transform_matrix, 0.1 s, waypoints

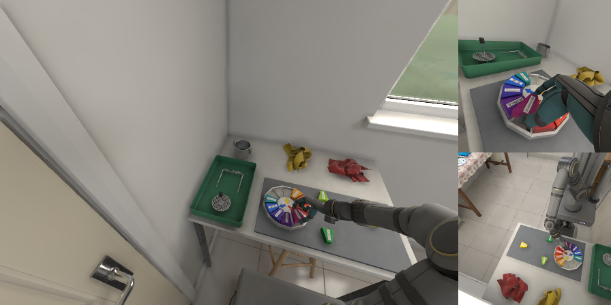R 409 25 71, -25 44 -86, 87 50 0, 29, tips 13 10 105, 13 67 106, 5 37 53. Base. Camera 19 182 704, 70 21 -69, 29 -96 0
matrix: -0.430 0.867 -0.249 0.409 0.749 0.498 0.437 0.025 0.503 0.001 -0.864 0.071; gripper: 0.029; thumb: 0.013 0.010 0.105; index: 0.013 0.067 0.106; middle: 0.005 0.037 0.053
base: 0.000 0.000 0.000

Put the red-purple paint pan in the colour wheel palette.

matrix: -0.433 0.864 -0.258 0.409 0.747 0.504 0.434 0.025 0.505 -0.005 -0.863 0.065; gripper: 0.015; thumb: 0.013 0.027 0.103; index: 0.014 0.051 0.103
base: 0.000 0.001 0.001
